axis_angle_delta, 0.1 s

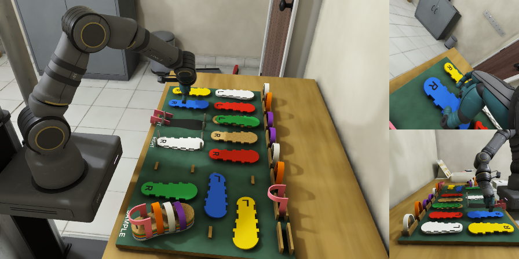R 359 386 51, 0 0 -100, 0 100 0, 31, tips 12 9 91, 13 69 92, 5 37 62. Base. Camera 488 -570 650, -8 79 -61, 99 10 1

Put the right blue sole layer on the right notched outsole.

position: -0.1 0.2 0.0; rotation: -0.19 -0.09 -0.98 0.3; gripper: 3.1; thumb: 0.0 0.0 0.0; index: 0.0 0.0 0.0; middle: 0.0 0.0 0.0
base: 0.0 0.0 0.0
